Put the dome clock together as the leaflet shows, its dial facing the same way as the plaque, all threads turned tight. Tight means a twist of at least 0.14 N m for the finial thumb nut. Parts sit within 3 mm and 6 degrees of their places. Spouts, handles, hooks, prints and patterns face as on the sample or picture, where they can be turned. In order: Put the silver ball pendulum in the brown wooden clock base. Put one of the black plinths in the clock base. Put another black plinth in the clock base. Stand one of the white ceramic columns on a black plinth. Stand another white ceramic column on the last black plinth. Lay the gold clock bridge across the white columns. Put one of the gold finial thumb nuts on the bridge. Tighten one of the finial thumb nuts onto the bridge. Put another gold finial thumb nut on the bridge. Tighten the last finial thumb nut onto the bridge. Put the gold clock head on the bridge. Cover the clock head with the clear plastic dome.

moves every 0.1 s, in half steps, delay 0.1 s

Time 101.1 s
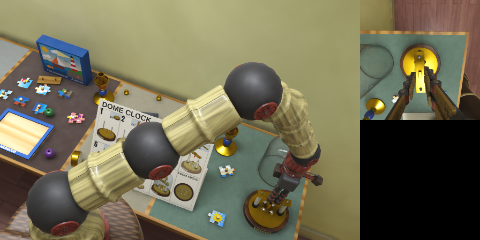C552 R604777391499600500470500405021e544624367

hold
R497496497
hold
hold
R497496497
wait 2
R494468500
R490442507
R469444537501496499500
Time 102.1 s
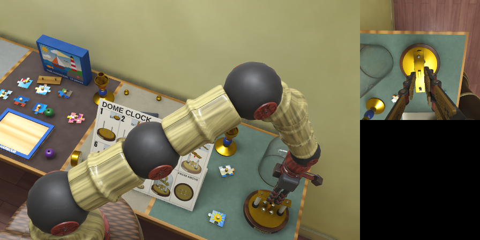C552 R604776391499600500470500405021e543623366

R442468567500494500500
R430484585499492501500
R430490588500492500515
R425496584500492500500
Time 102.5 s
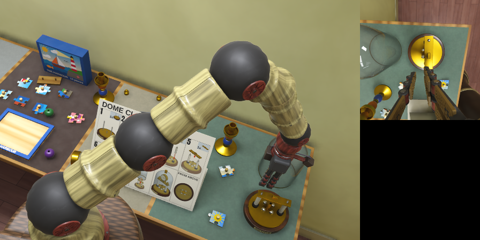C552 R595767403499600500474500403021e535615373

R424498579501492501500
R421500577501492501500
R420504575501492501500
R418508574501492501500
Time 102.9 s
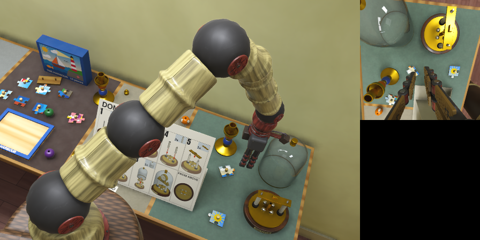C552 R579768421499600500480500402024e527613384

R418510574501492501500
R418512574501492499500
R418512574501494499500
R417512572501494501500
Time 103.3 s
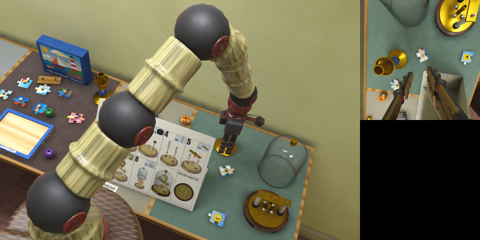C552 R562771437500600500486500401036e518614395

R417512572501492501500
R417512572501492501500
R417512572501492501500
R417512572501492501500
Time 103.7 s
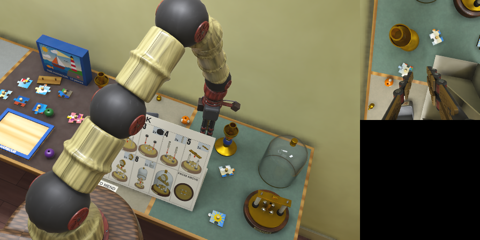C552 R544774453500600500491500400036e509616406

R418512571503492500500
R418512571503492500500
R415512571501492501500
R417512572501492501500
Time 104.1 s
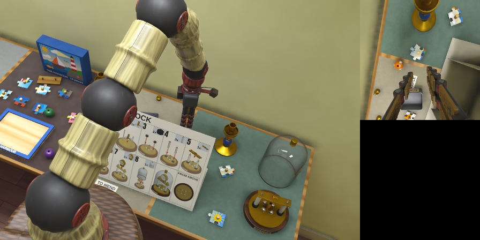C552 R527777469500600500497500400036e498620415

R417514572500492500500
R417514572500492500500
R415514571501494501500
R418512571503494500500
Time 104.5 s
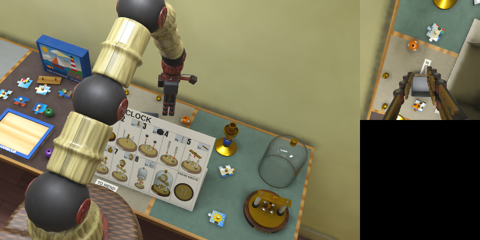C552 R510781485500600499503499400036e487627425

R417512570503492500500
R418512571503492500500
R417514570501492501500
R418516571501492501500
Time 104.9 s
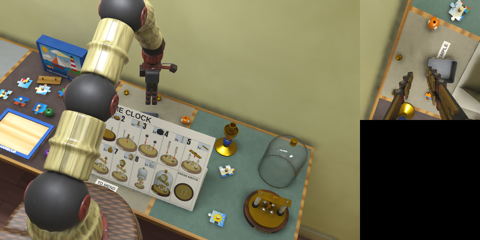C552 R492785500500600500508500400036e476635432

R420516570501492501500
R424512565501492501500
R431510561503494500500
R446508545503496500500
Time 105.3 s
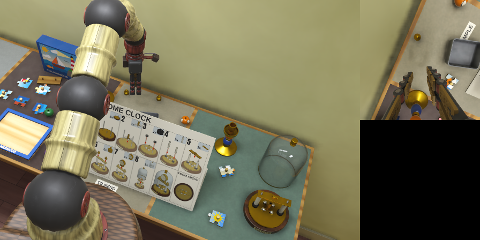C552 R475789515500600499514499401036e465646438

R465504530501496501500
R484498513
hold
R503496497
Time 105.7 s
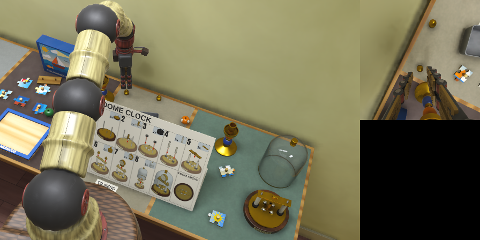C552 R466791523500600499516499401036e460653441

hold
hold
hold
R503496497
R506496497
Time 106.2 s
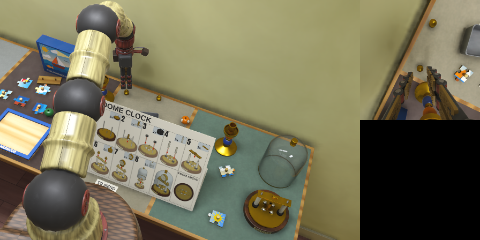C552 R466791523500600500516500401036e460653441

hold
hold
hold
R499518499
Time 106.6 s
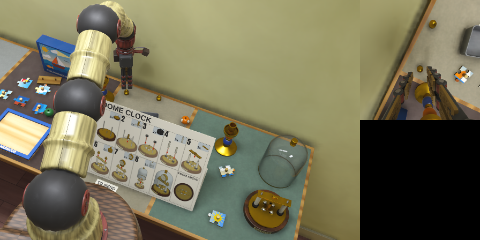C552 R466791523500600500516500401036e461653441

R496542499
R497556497
R500552497
R501540496
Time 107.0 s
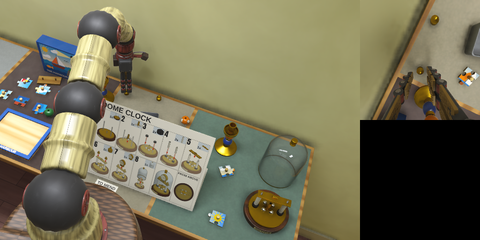C552 R466798523500600500516500401036e460660442

R501526496
R501510499
hold
hold
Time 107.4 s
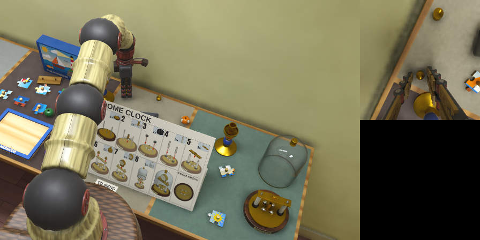C552 R466805523500600500516500401036e460665443

R501494496501500499474
hold
hold
hold
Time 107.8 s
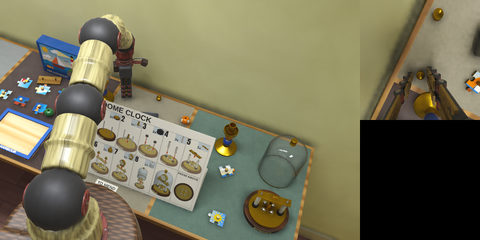C552 R466805523501600500516500401036e460665443

hold
hold
hold
hold
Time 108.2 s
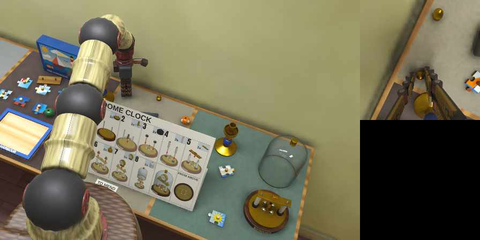C552 R466805523501600500516500401020e460665443

hold
R501496499
hold
hold
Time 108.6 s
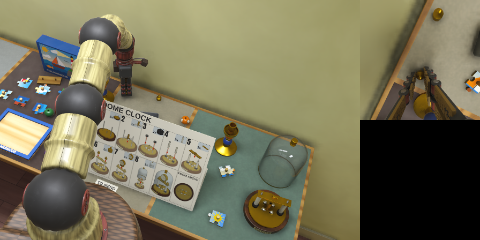C552 R466805523501600500516500401019e460665443

hold
R508474491
R518454482
R545448463501502501500
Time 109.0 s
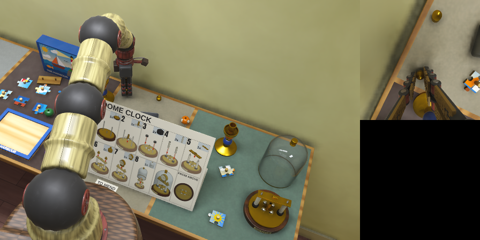C552 R467802523501600501516500401019e460663443

R570462440499506501500
R585466432499506501500
R587466432499506501500
R586466430499506499500
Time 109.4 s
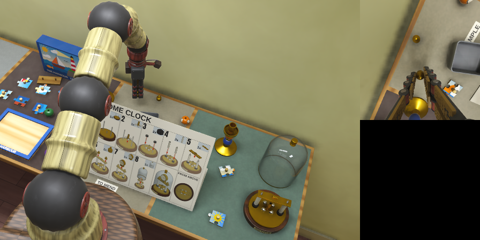C552 R481794511500600501513501401019e469649438

R585468429499506499500
R583466430
R585466429497504500500
R585466429499506499500
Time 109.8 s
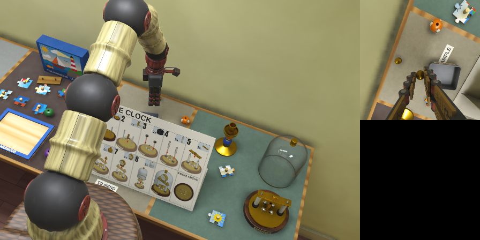C552 R499788497500600501509501400019e480637432

R583468428499506499500
R582470426500506500500
R582470429500506500500
R582470426497506500500
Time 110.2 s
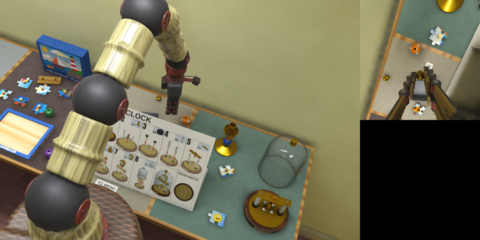C552 R517782482500600501505501400019e491628423

R580472425497506500500
R577472425499506499500
R576472423499506499500
R576472423499506499500
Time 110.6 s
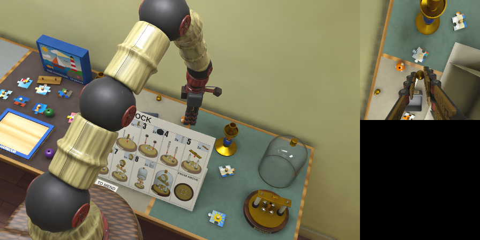C552 R534777466499600501500501400019e501621414

R576474423
R577476422499504499500
R577476422499506499500
R577476422499506499500
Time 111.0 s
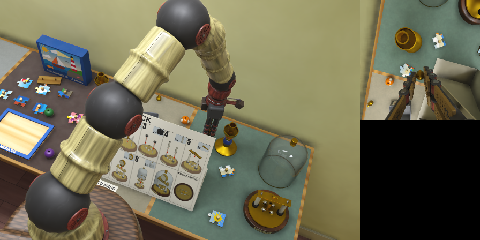C552 R551772450499600500497500400019e511616403

R577478422499506499500
R576482421500506500500
R576484421500506500500
R577486422499506499500
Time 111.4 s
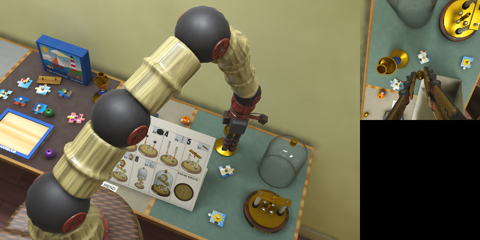C552 R568768433499600501492501400019e520614392

R579488423499506499500
R577492422499506499500
R577494422499506499500
R577496422500506497500
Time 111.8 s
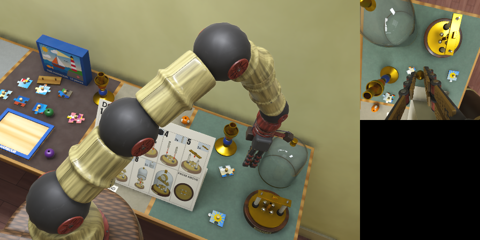C552 R586767417499600500488500401019e529615381

R579498421500506497500
R579500421499504499500
R577504422499504499500
R573504426499506499500
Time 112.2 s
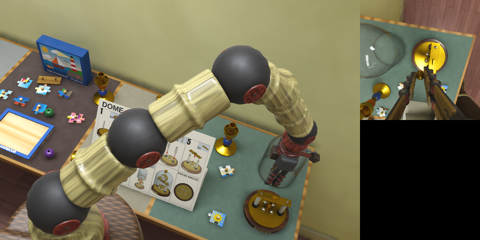C552 R603768400499600500484500401019e537619371

R566504433
R545510452499504499500
R523518472
R507514490
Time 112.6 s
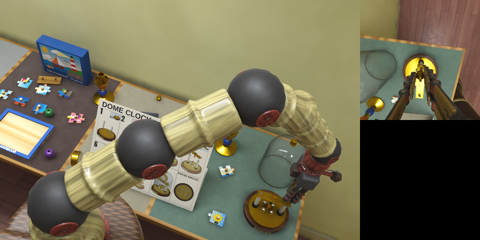C552 R615770388499600500481500402019e545625363

R500502497501500499500
hold
hold
hold
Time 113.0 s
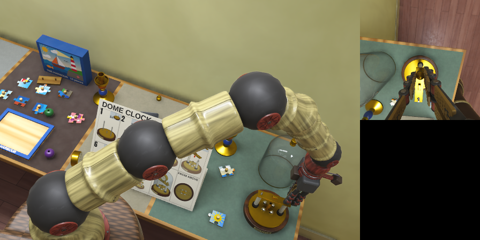C552 R616772387499600500481500402019e546626363

hold
R497496500
R496496501
R494496500
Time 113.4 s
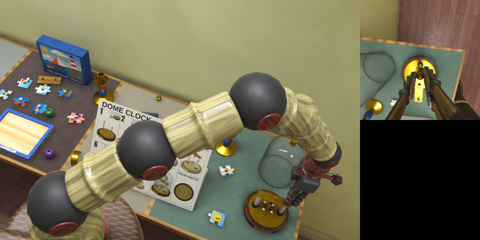C552 R616772388499600501481500402019e546626363

hold
hold
hold
R497500497
R497504497
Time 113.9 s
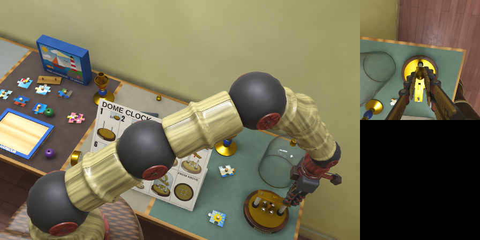C552 R616772388499600501481500402019e546626363

R496506499
R496504499
R496506499
R497506497
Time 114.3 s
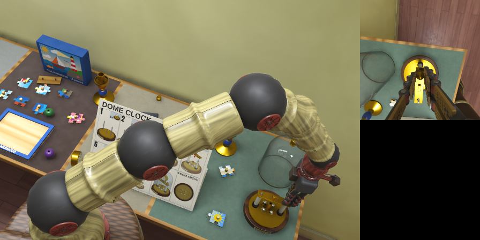C552 R616774388499600501481500402019e546627363

R499506499
R499504499
hold
hold
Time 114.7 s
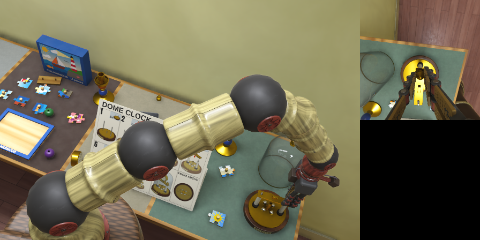C552 R616776388499600500481500402019e547629363

R499500499500516500500
R499498499500536500500
R499498499500568500500
R499498499500596500500
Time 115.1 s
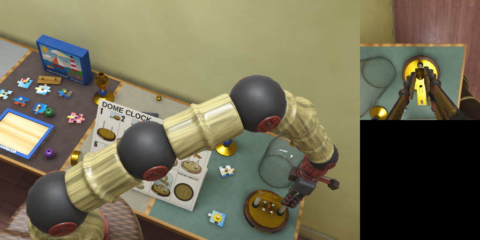C552 R616776388499600500463500407019e547629363

R499498499500610500500
R499498499500614500500
R499498499500616500500
R497498497500616500500
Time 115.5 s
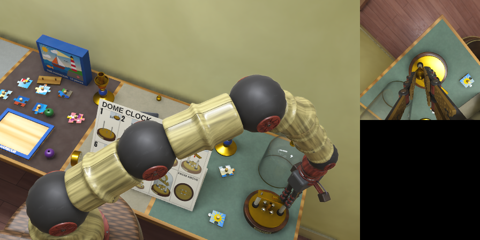C552 R616776388500600500408500461019e547629363

R496498499501614501500
R496498499500614503500
R496498499500614503500
R497498500501614501500
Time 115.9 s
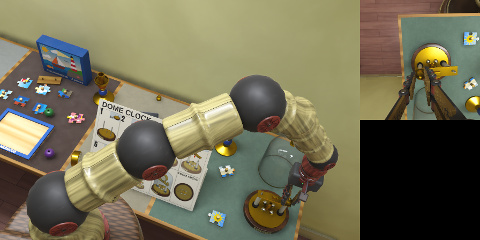C552 R616776387500600500409500543019e547629363

R497498500501614501500
R497498500501614501500
R497498500501614501500
R497498500501614501500
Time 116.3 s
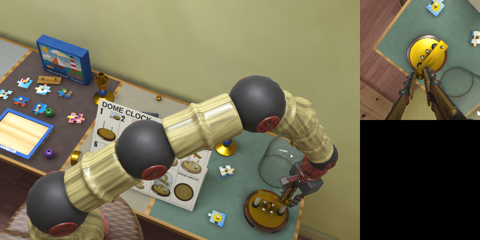C552 R616776387500600500471500596019e546629363

R497498500501614501500
R497498500501614501500
R497498500503614500500
R499498501501614499500
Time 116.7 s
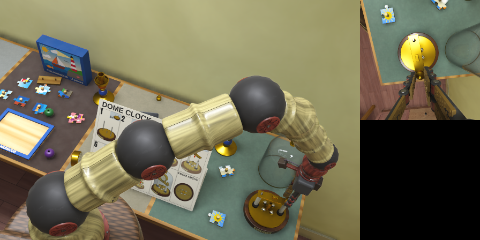C552 R616776387499600500551501586019e546629363

R499498501500612500500
R499498501503612500500
R499498501501614499500
R499498501500614500500
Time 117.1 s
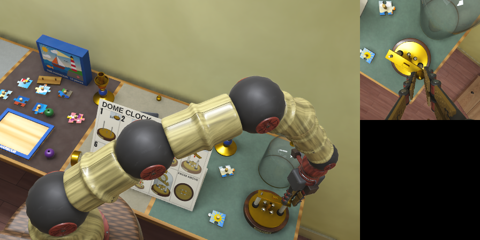C552 R616776387499600500598501520019e546629363

R499498501500614500500
R500498500500614500500
R500498500500614500500
R500498500500606500510
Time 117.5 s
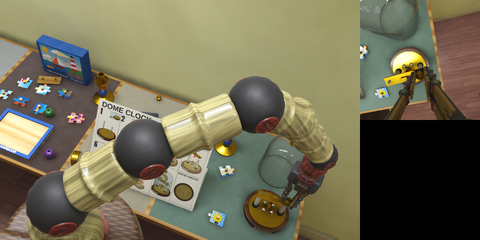C552 R616776387499600500581500441019e546630363

R500498500501568499509
hold
hold
hold
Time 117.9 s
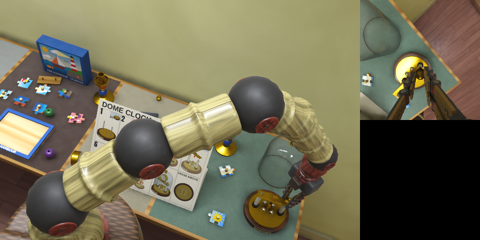C552 R616776388500600500551500414020e546630363

R499498499500500500500
hold
hold
hold
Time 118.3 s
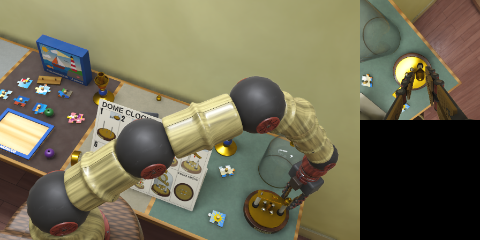C552 R616776388499600500551500414028e546630363

hold
R497496497500454500500
R497496497500406500500
R499494499501386499500
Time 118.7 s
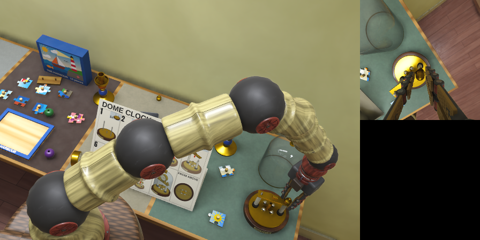C552 R616776387499600500569500427028e546630363

R497494500501386499500
R496496499500386500500
R496498499500386500500
R497498497500386500500
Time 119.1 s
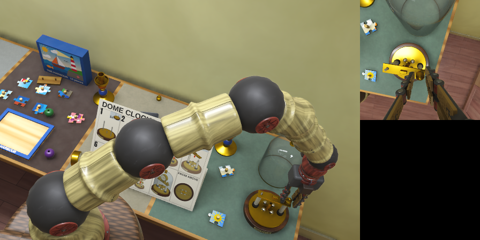C552 R616776388500600500600500502028e546630363

R497496497500386500500
R499494499500386500500
R499494499501386499500
R499496499501386499500
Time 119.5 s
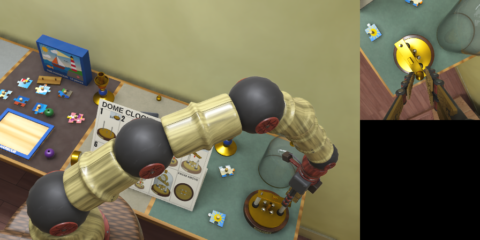C552 R616776388499600500565500576028e546630363

R497496497500386500500
R497496497500386500500
R497496497500386500500
R497496497501386499500
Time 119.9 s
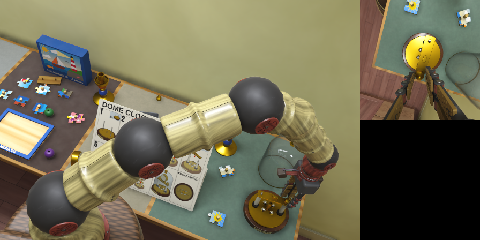C552 R616776388499600500487500599028e546630363

R497496500501386499500
R497496500500386500500
R499496499499386499500
R499496499501386499500
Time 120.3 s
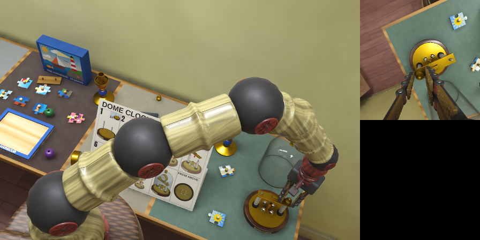C552 R616776388499600500418499557028e546630363

R499496499501386499500
R497494497501386499500
R497496497500386500500
R497496497500386500500
